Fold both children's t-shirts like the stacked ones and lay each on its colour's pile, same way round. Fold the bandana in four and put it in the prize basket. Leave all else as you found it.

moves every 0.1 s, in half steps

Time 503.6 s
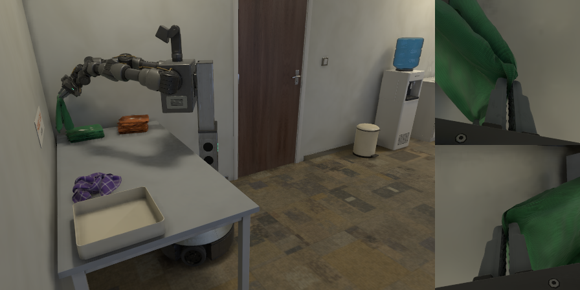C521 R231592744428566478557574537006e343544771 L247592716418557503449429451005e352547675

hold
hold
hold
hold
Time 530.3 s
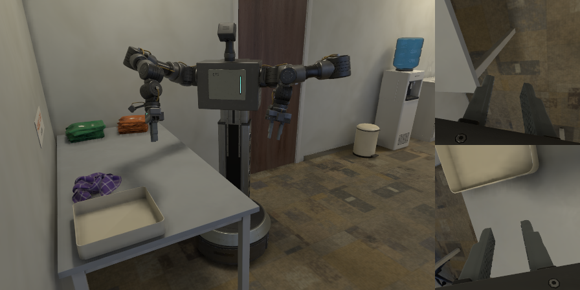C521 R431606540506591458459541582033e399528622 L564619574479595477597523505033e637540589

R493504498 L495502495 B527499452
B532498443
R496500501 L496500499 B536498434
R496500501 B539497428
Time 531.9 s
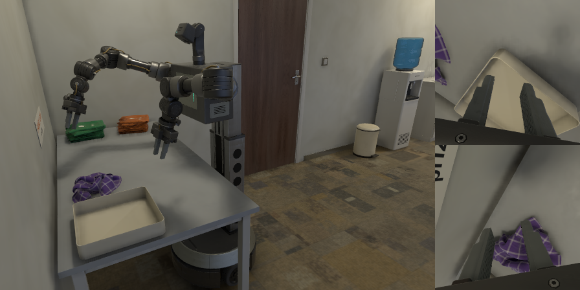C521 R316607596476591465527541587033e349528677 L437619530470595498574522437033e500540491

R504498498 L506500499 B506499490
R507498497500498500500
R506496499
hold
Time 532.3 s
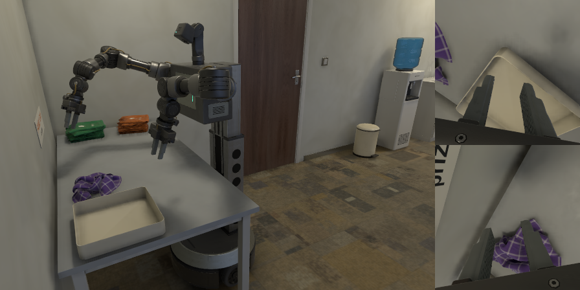C521 R315607597476591465527541587033e348529678 L434619530470595498574522437033e497540490

L500500500
hold
hold
hold
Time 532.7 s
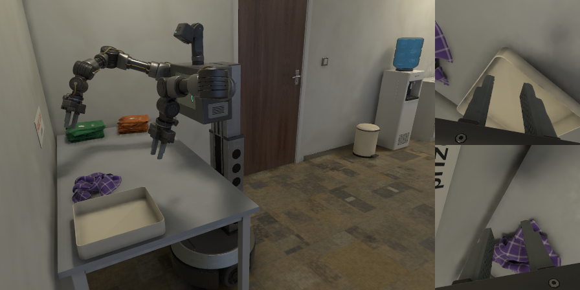C521 R314607597476591466528540587033e348529678 L434619530470595498574522436033e497540490

hold
R508518491503496502496 L466512505501496498497 B500500500
R514536483510492504500 L430526510502494497497
R517550477511488505500 L407534512502492494500
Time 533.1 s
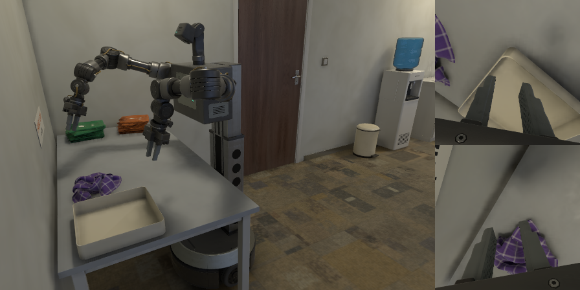C521 R316610596475591467525539589029e348530676 L428622531471596498575522438030e489540491

R515550476511488505500 L405536511502492494500
R518546479511488505500 L410534511503492495500
R521544478511488505500 L410532514502492497500
R521544478511488505500 L411530512502490497500e411512536
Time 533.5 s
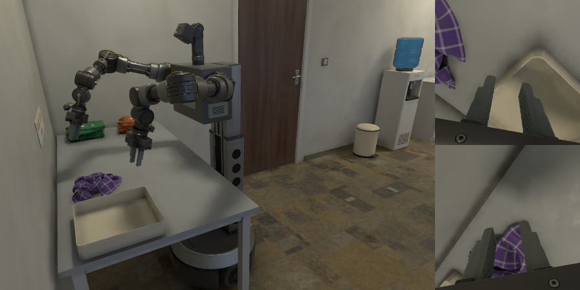C521 R320620591475593473515531594029e349534667 L408629534476597498580519443030e470544496

R519546477512490503500 L410532511500490496500
R517546477512490503500 L409534513502490494500
R518548479512488503500 L409534513502492494500
R518546479511488505500 L411532512502492497500
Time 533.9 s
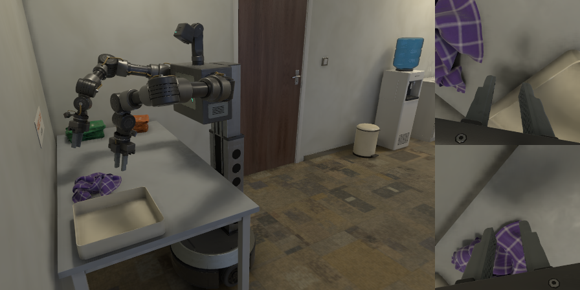C521 R322629587475594478508524597029e351538657 L392635536480598498584516448030e453547504

R518546479511488505496 L414532512500492496500
R522556476514488504500e525528438 L423542513498492492500
R522570476517488504500 L433552512495494490500
R522578473518488505500 L442560513493494488500
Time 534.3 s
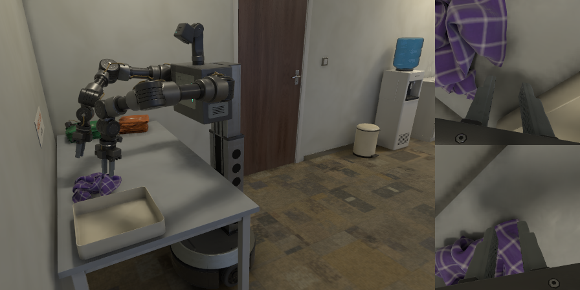C521 R327642581474596486499514599025e356544646 L375645539486599495587510453030e438553516

R522576473518488505500 L448560512493494488500
R524576473519486503500e540576433 L448560512493494488500
R521572478518488505500e541582439 L450556511493494488500
R516548486512492503500 L467536507495496492500
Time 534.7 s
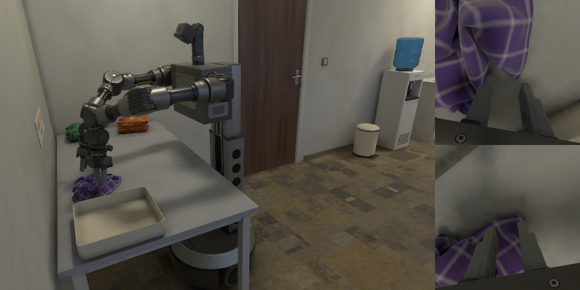C521 R331655577473596495491502600025e363559632 L367655541494599492590501456030e425562533

R506518494 L486514503
hold
R503498499
hold
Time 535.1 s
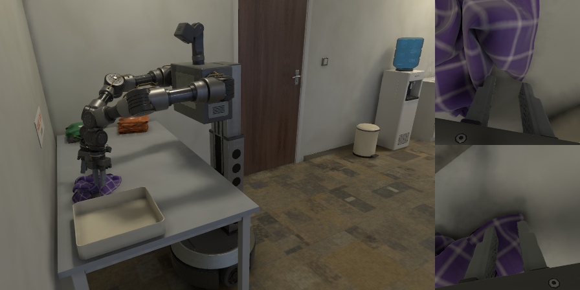C521 R332657576472596497489500599025e365561630 L365657541495599491590500456030e422564537

hold
L497500501
R497500501
R496500502
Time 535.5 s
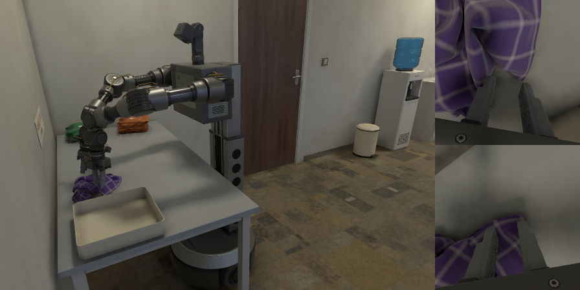C521 R331657576472596497489500599025e365561630 L364657541495599490590500456030e422564537

L500500500
L498500499
hold
hold
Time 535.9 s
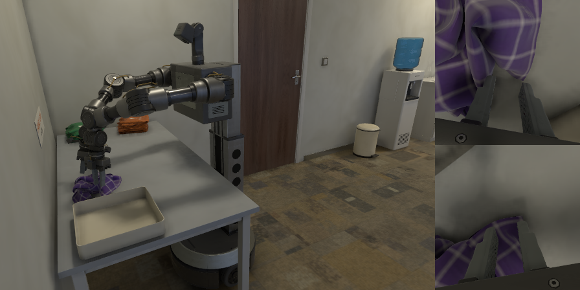C521 R331657576472596497489500599025e365561630 L364657541495599491590500456030e422564537

R505520496499500497500 L507520504501504498495
R509540494500500496500 L511542509503510499500
R512556493502500494500e517556487 L514558511503514499500
R510552495502500494500 L512554510503512499500
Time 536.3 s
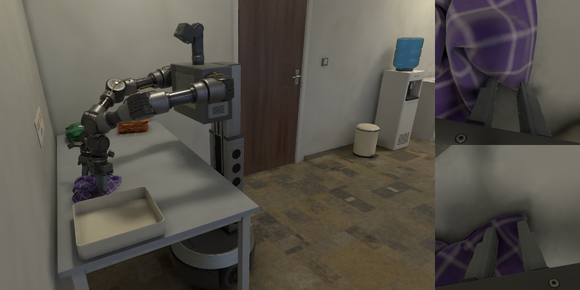C521 R332665575475597497489500599025e367567629 L366665543495600492587500450025e423568537

R507534497 L510534506
L504514505500504500500
R500500500499500502497 L502500501
L502500501500500500500
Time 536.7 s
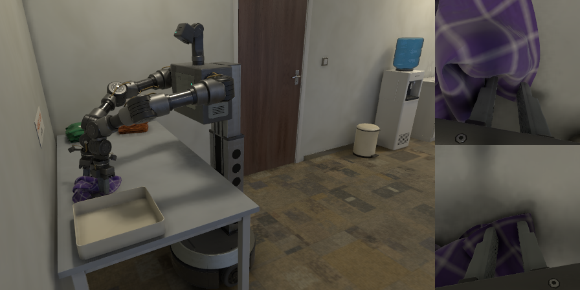C521 R333668575476597497489500599025e369572628 L367668543495600493586500448025e423571537

hold
hold
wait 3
R500498500500500500503
R503498499
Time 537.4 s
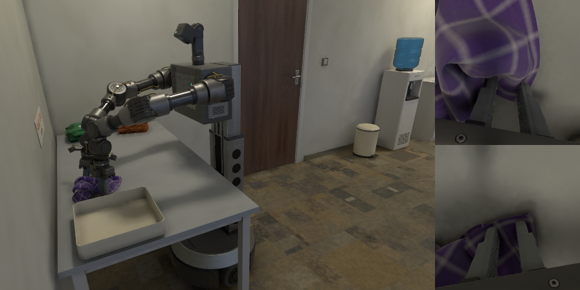C521 R333668575476597497489500599022e368572628 L367668543496600493586500449025e423571537

hold
R502500501
R500500500500500500497
hold
R500500500
R500500500500500500496
R500500500500500500509
hold
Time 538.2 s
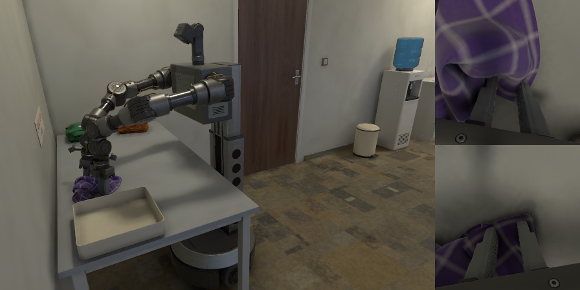C521 R333668575476597497489500599024e368571628 L367668543496600493586500449025e423571537

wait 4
L500500500
R499504502 L500504500
R499506502 L500506500
R499508502 L500506500
R498508499 L500508500
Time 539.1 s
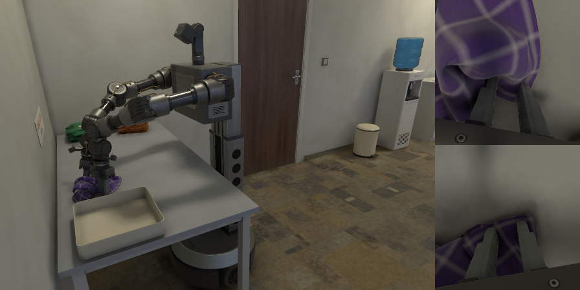C521 R333668575476597497489500599024e369572628 L367669543495600493586500449025e423571537

hold
hold
hold
R499508502501500498497 L498506499500500500497
R500508500 L498508499
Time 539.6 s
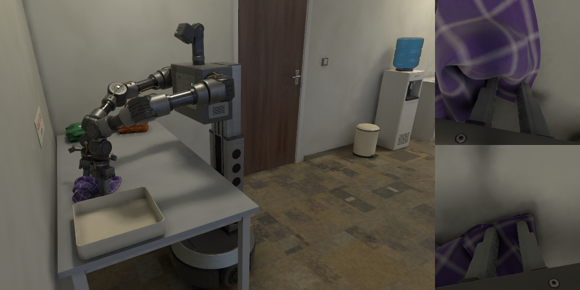C521 R333668575476597497489501599024e369572628 L367669543495600493586501449025e423571537

R498508499
L500508500499500497500
hold
hold
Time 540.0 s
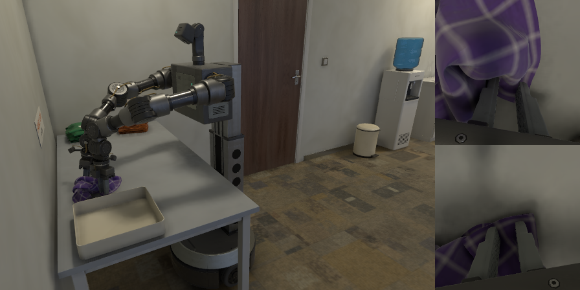C521 R333669575476597497489501599021e369573627 L367669543495600493586500449022e423571537

hold
hold
R500508500502502501497 L500506500500500500497
L500508500
R498508499
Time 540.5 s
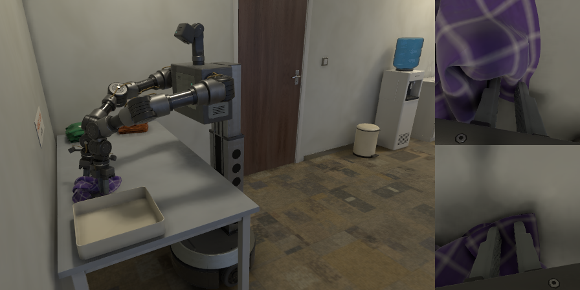C521 R333668575476597497490500600018e369573627 L367669543495600493586501449019e423571537

hold
L500508500499500497497
hold
R499510502500500500497 L500508500498502499497
